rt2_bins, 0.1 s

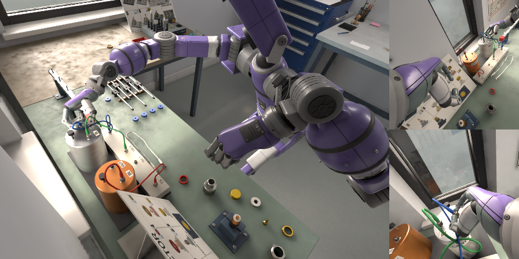R 768 -76 161, 11 80 -58, 99 -14 0, 1, tips 17 35 106, 18 57 108, 6 45 63, -10 43 56. L 475 289 317, -2 -14 -99, -99 14 0, 13, tips 17 -27 106, 17 -67 107, 7 -44 74, -10 -40 66. Base. Camera 713 503 720, -38 -57 -73, -88 45 11

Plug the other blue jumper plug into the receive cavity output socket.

0 128 126 128 128 128 128 255 128 128 128 128 128 128 128 128 128 128 128 128 128 128 128 128 128 128 221 128 128 128 128 128 128 128 128 128 128 128 128 128 128 128
